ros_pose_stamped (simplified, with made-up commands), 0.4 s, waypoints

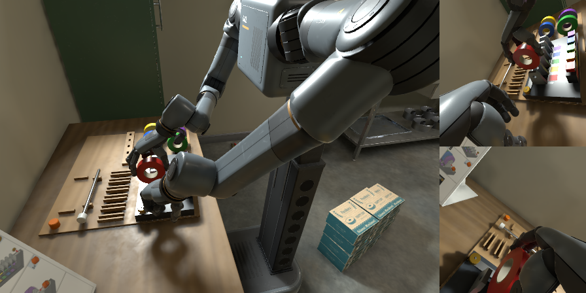R 457 71 163, 0 0 -100, 100 -7 0, 84, tips 16 -3 123, 28 98 124, 6 98 125, -13 42 57. L 418 279 182, 0 0 -100, -66 75 0, 32, tips 17 -22 123, 26 -71 125, 6 -72 125, -13 -41 67. Base. Camera 394 718 673, -20 -80 -56, -97 23 2
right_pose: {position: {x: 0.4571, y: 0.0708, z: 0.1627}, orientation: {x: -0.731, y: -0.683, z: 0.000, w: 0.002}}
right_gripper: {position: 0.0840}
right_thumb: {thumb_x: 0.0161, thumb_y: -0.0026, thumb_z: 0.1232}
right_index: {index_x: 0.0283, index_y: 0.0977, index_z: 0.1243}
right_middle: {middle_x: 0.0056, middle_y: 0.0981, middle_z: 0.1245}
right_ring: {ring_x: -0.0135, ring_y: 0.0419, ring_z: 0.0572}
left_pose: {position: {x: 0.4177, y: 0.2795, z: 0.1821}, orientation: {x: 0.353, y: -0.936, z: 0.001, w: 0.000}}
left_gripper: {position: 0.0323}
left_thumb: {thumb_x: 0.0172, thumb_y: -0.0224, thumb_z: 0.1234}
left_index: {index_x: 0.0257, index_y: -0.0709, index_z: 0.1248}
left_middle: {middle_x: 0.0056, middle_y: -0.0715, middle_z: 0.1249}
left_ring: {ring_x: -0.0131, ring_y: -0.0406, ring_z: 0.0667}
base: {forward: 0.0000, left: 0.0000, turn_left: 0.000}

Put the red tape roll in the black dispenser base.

right_pose: {position: {x: 0.4545, y: 0.0725, z: 0.1203}, orientation: {x: -0.730, y: -0.683, z: 0.015, w: -0.012}}
right_gripper: {position: 0.0692}
right_thumb: {thumb_x: 0.0175, thumb_y: 0.0203, thumb_z: 0.1240}
right_index: {index_x: 0.0273, index_y: 0.0867, index_z: 0.1264}
right_middle: {middle_x: 0.0056, middle_y: 0.0874, middle_z: 0.1245}
right_ring: {ring_x: -0.0132, ring_y: 0.0411, ring_z: 0.0577}
left_pose: {position: {x: 0.4176, y: 0.2796, z: 0.1820}, orientation: {x: 0.353, y: -0.936, z: 0.001, w: 0.000}}
left_gripper: {position: 0.0327}
left_thumb: {thumb_x: 0.0170, thumb_y: -0.0218, thumb_z: 0.1234}
left_index: {index_x: 0.0256, index_y: -0.0714, index_z: 0.1247}
left_ring: {ring_x: -0.0132, ring_y: -0.0406, ring_z: 0.0668}
base: {forward: 0.0001, left: 0.0000, turn_left: 0.001}
